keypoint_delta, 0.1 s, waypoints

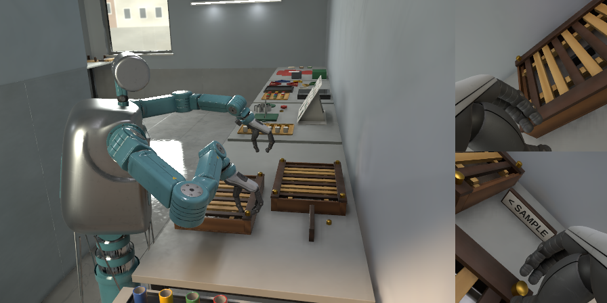R 44 603 1157, 1 100 0, 98 0 -19, 26, tips 15 26 125, 24 67 125, 7 67 126. L 132 546 1599, 0 100 1, -100 0 -5, 27, tips 15 -26 124, 24 -68 125, 6 -68 125. Base. Camera 686, -1 33 95, 100 4 0

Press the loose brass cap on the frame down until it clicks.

R500506500495500500504500498t500500500i500500500m500500500 L500500500504501500495501500t500499500i500500500m500501500 B500500500
